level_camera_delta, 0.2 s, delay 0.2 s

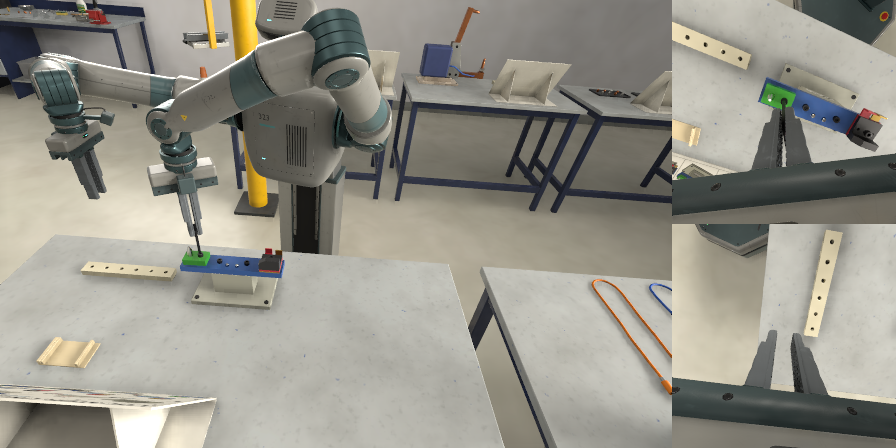R -584 516 795, 0 100 0, -4 0 -100, 21. L -298 528 671, 0 100 0, 89 0 46, 5. Base. Camera 724, 4 59 81, 100 -6 0

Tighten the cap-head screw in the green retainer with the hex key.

R500500500 L500504500500500500495 B500500500
